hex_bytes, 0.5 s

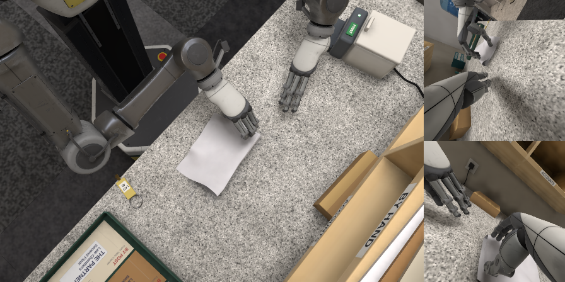R 75 904 267, 21 95 -24, 63 -32 -70, 56, tips 13 15 134, 24 87 135, 7 87 136, -11 88 131. L 267 917 389, 38 89 -25, 63 -6 77, 38, tips 31 -105 101, 28 -152 108, 5 -165 110, -19 -157 105. Camera 953, -1 97 23, 100 1 0

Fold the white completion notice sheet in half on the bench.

7FD7C68C57DD806801744800800800800800800800800800800800800800800800800800800A28800800800800800800800800800800800800
